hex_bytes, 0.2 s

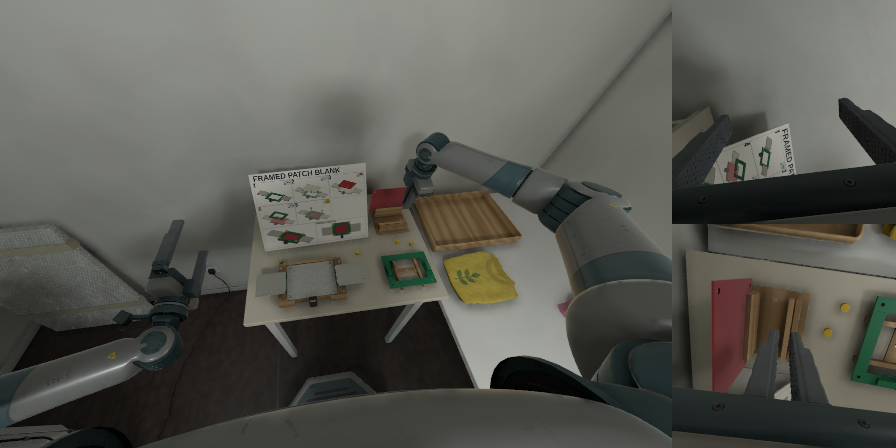R 265 621 605, -3 99 14, 12 14 -98, 13. L -387 505 352, -15 0 99, 0 -100 0, 128. Base. Head -8 51. Camera 856, 0 78 63, 100 0 0

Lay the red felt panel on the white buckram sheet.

83A62778B737802818E5A8057FE802800800800000800800800800800
